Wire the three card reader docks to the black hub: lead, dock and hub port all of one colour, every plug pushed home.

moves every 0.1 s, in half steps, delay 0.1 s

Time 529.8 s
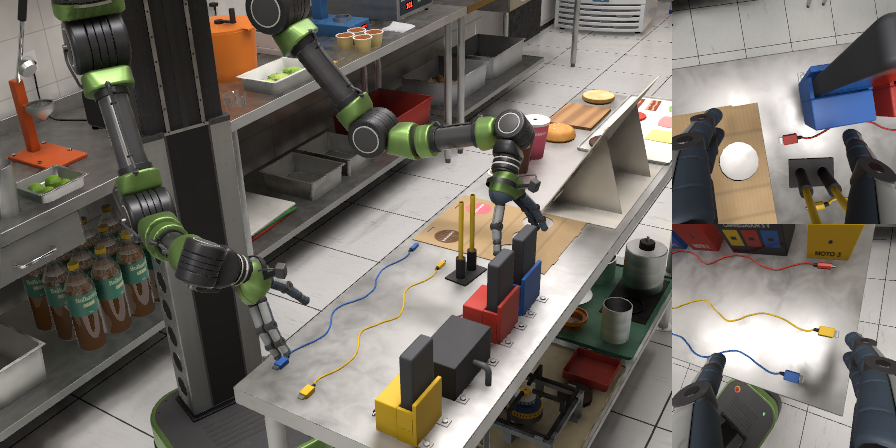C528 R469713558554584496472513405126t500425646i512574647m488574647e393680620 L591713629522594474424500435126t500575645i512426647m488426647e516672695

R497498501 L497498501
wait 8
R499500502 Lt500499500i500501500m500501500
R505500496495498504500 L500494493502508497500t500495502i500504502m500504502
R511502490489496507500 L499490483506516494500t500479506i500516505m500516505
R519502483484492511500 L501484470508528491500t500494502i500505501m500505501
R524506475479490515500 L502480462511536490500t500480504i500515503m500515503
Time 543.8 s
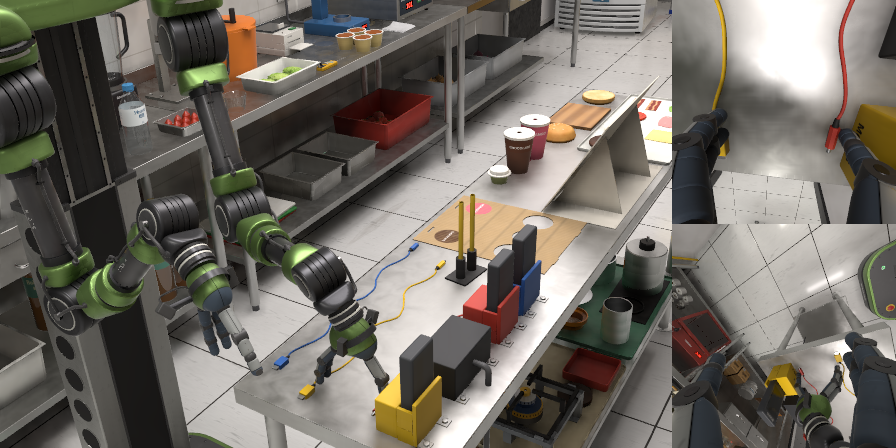C528 R452683498526595482450529581126t500425646i512574647m488574647e373691556 L496734535496600503582505442120t500569646i512432647m488432647e443684619

L491500507t500494501i500505501m500505501
L490500508t500496500i500503500m500503500
L490500508t500496500i500503500m500503500
L488500509t500495500i500504500m500504500
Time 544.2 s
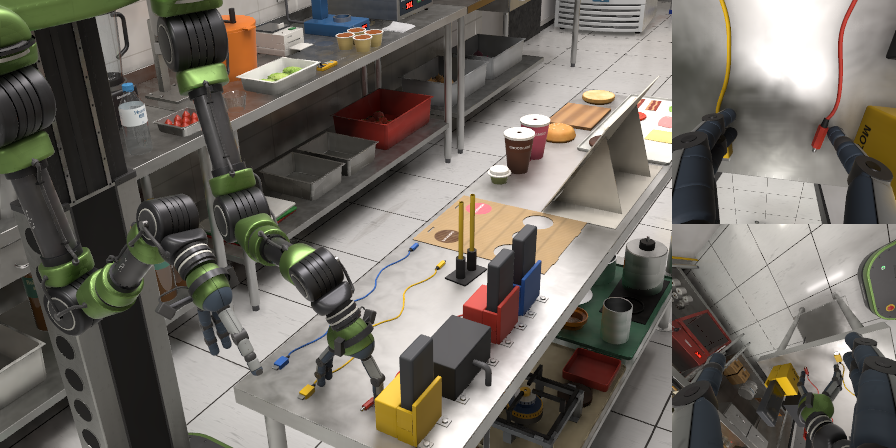C528 R452683498526595482450529581126t500425646i512574647m488574647e373691556 L495735536496600503582505442101t500558649i512440649m488440649e442684620

L488498509t500494500i500505500m500505500
L489498507t500493500i500505500m500505500
L490500508t500493499i500506500m500506500
L490500508t500492499i500507500m500507500
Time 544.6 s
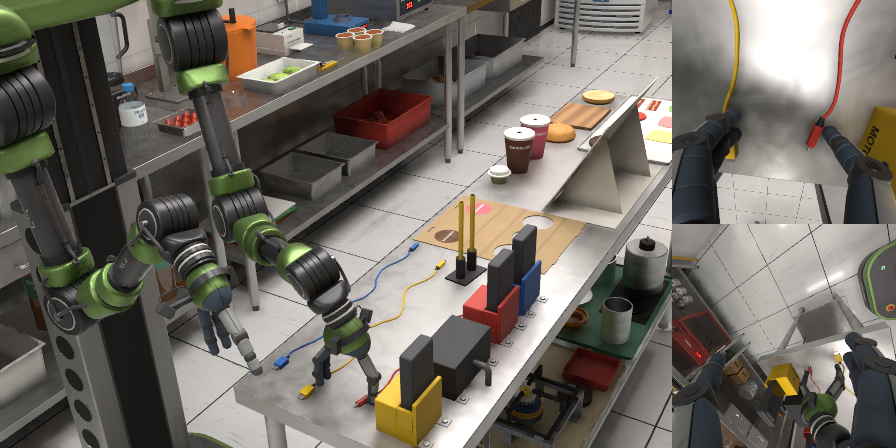C528 R452683498526595482450529581126t500425646i512574647m488574647e373691556 L494735537496600503582505442090t500552649i512445649m488445649e441685622

L490500508t500492498i500508499m500508499
L490498508t500490498i500509499m500509499
L490498508t500488497i500512498m500512498
L489498507t500484496i500516497m500516497
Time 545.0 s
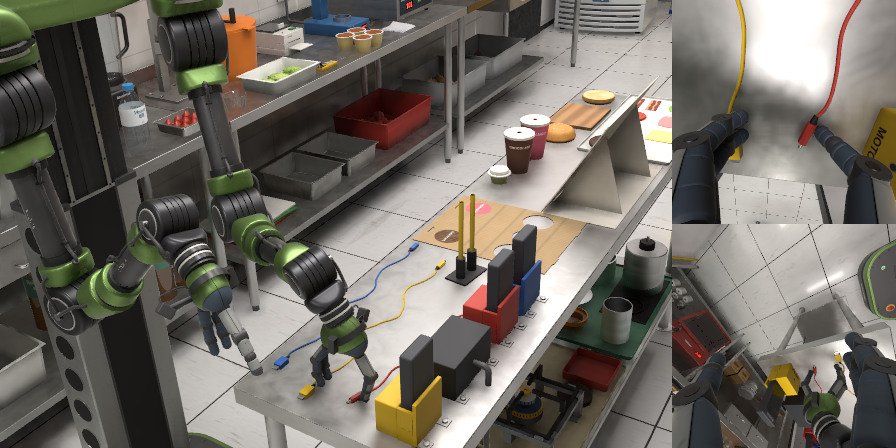C528 R452683498526595482450529581126t500425646i512574647m488574647e373691556 L492735538496600503582505442071t500542647i512454649m488454649e440686623

L490498508t500506499i500499498m500499498
L494492506t500514500i500491499m500491499
L499484502t500510496i500496494m500496494
L504476498t500493484i500508484m500508484
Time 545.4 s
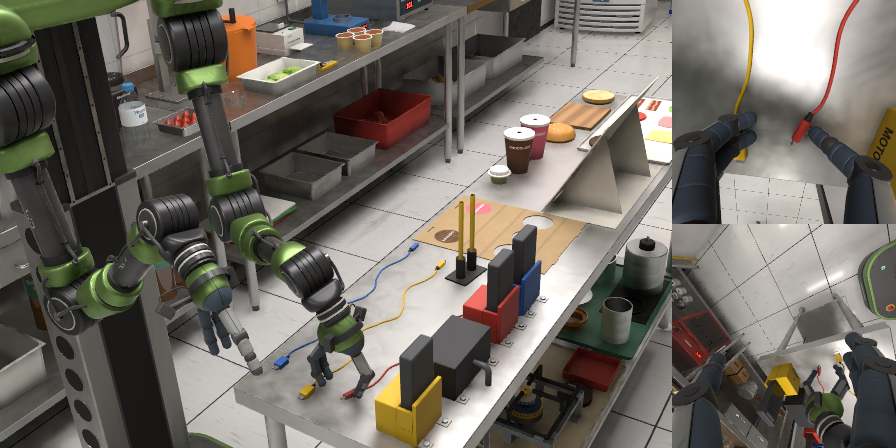C528 R452683498526595482450529581126t500425646i512574647m488574647e373691556 L491734539496600503582505442063t500540645i512460646m488460646e439686624

L508470495t500489485i500511485m500511485
L510476494t500489489i500510490m500510490
L511486493498500499500t500489496i500510497m500510497
L513496494499500497500t500490499i500512499m500512499
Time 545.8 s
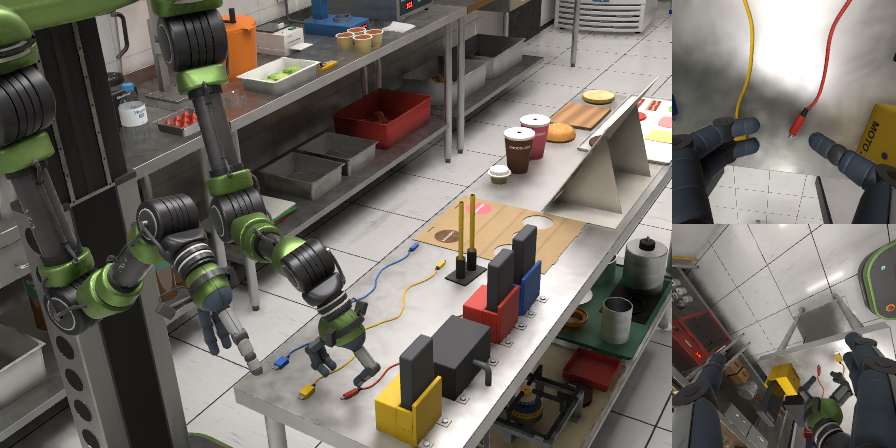C528 R452683498526595482450529581126t500425646i512574647m488574647e373691556 L492731538496600503582505442046t500532630i512469631m488469631e440685623

L513500494498500496500t500497499i500503499m500503499
L513500494t500486493i500510496m500510496
L513500494498500496500t500496500i500502500m500502500
L513500494498500496500t500488495i500509497m500509497
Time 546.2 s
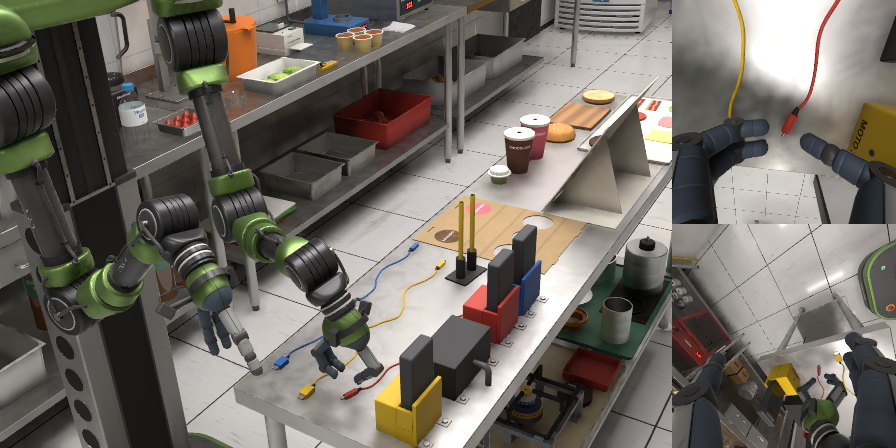C528 R452683498526595482450529581126t500425646i512574647m488574647e373691556 L494731537497600502582504442027t500522628i512478629m488478629e441685622

L513502494498500496500t500502503i500500502m500500502
L511502493t500494498i500506499m500506499
L511502493498500496500t500504503i500498502m500498502
L508500495
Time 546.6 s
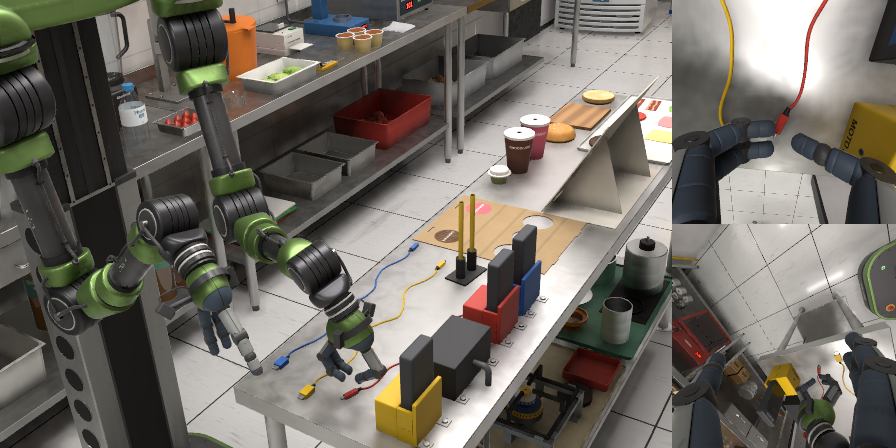C528 R452683498526595482450529581126t500425646i512574647m488574647e373691556 L496731536499600501582502442015t500516627i512484629m488484629e442684621

Lt500505503
L502498501
hold
hold
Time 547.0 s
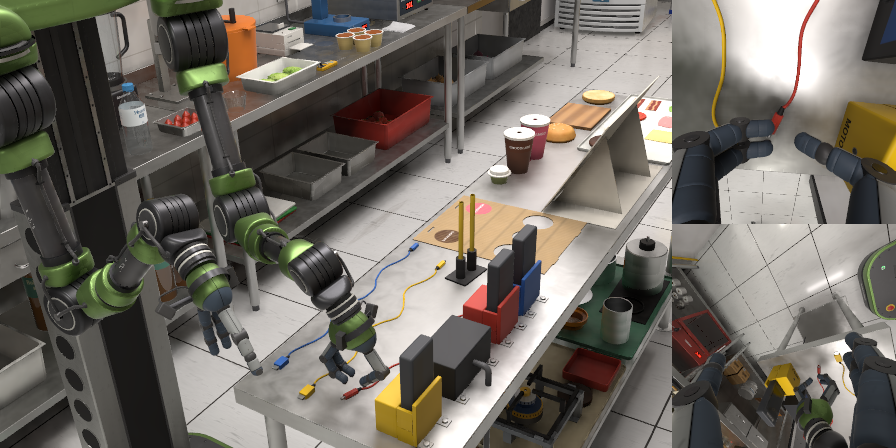C528 R452683498526595482450529581126t500425646i512574647m488574647e373691556 L498731535500600501582500442020t500519629i512482630m488482630e442684620

hold
L499508506500510500500t500502500i500498500m500498500
L497518510500522500500
L495528516499532502500
L495530516497534501500
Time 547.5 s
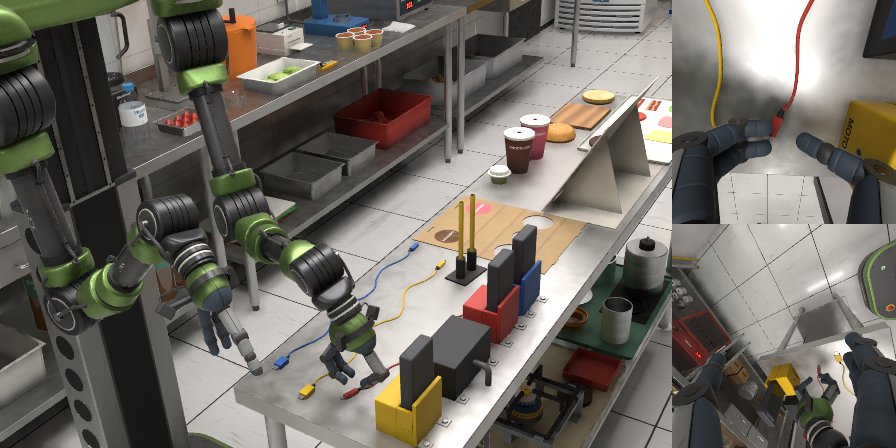C528 R452683497526595482450529581126t500425646i512574647m488574647e373691556 L497733536500600501578501437023t500521630i512481630m488481630e442685621

L497532512498524499500
L498532508498514499500t500496500i500504500m500504500
L497530505t500495500
L499524502t500495500i500505500m500505500
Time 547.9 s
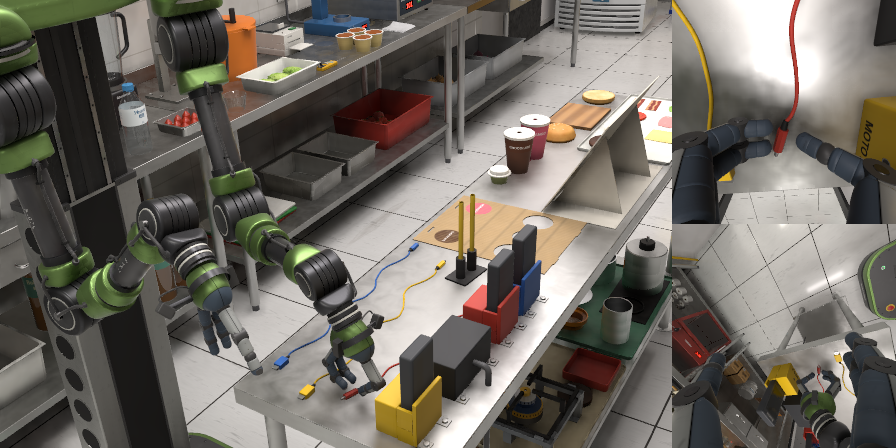C528 R452683498526595482450529581126t500425646i512574647m488574647e373691556 L497738537500600500569500428020t500519629i512482630m488482630e441686624

L499516502t500495500i500505500m500505500
Lt500495500i500505500m500505500
Lt500495500i500505500m500505500
Lt500501500i500505500m500500501
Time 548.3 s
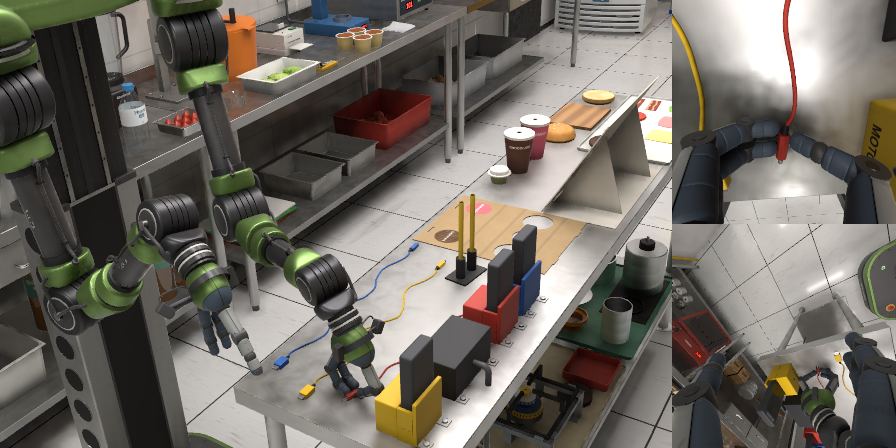C528 R452683498526595482450529581126t500425646i512574647m488574647e373691556 L497740537500600499569500427009t500513629i512488630m488487631e441686625

Lt500502501i500505500m500499500
Lt500499500i500500499m500502499
Lt500496498i500502498m500504498
Lt500493497i500504497m500507497
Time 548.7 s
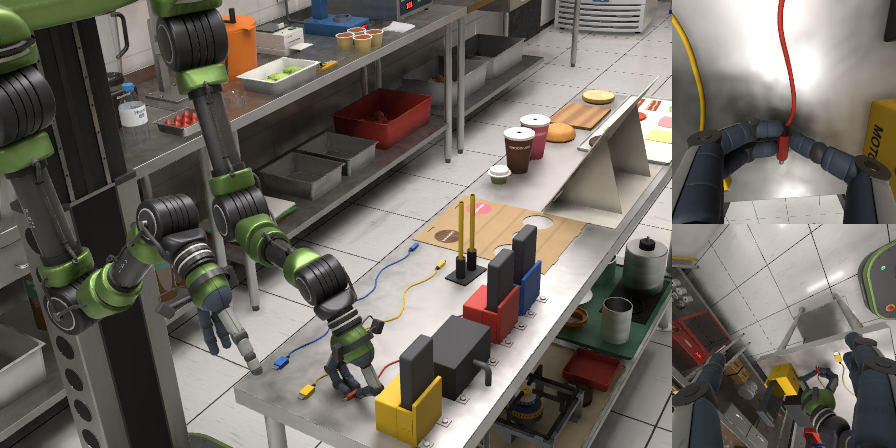C528 R452683498526595482450529581126t500425646i512574647m488574647e373691556 L497740537500600499569499427007t500513628i512490630m488487631e441686625

Lt500492496
hold
L498500503
L498492503
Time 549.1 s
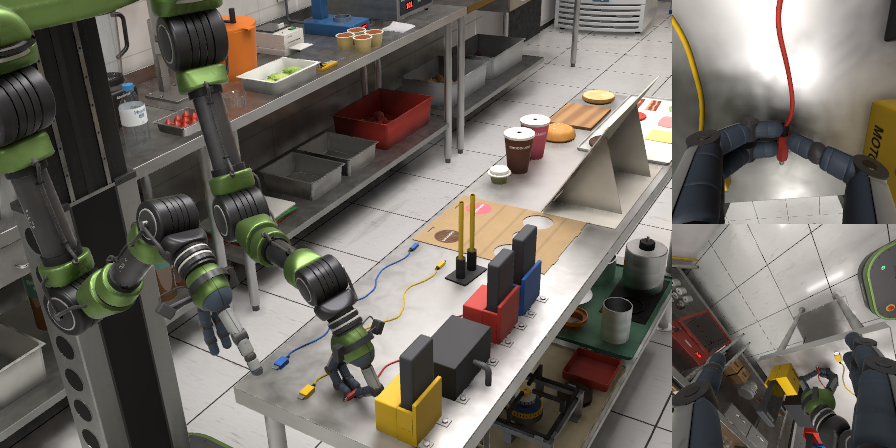C528 R452683498526595482450529581126t500425646i512574647m488574647e373691556 L497740537500600500569500427005t500511627i512490630m488488630e441686625

L498480503
L502460508497494498500
L507442516493486496500
L513440529488476493500
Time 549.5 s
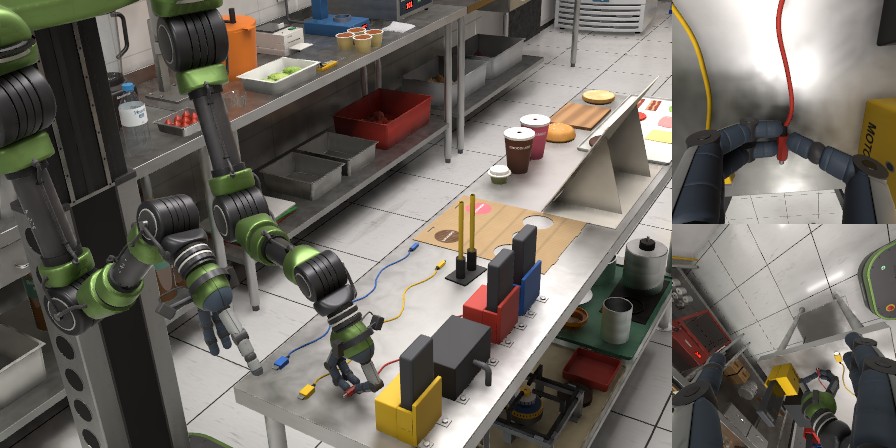C528 R453683497526595482450529581126t500425646i512574647m488574647e373691556 L497737538500600499570499428005t500511628i512490630m488488630e441686625

L516446540483468490500
L520458549478462489500
L524464554477460488500
L526470558477458488500
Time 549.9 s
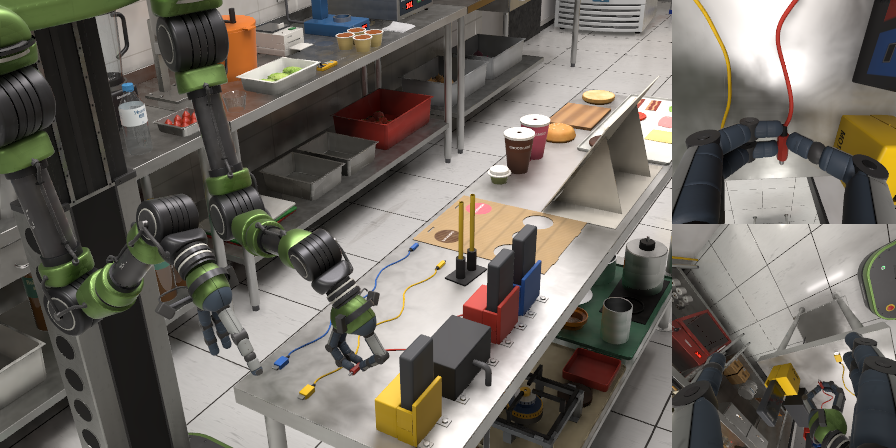C528 R452683498526595482450529581126t500425646i512574647m488574647e373691556 L500729543506599490581489442005t500511628i512490630m488488630e438688631

L529472561478456489500
L531476565479454492500
L534480567481454493500
L537484571483452497500
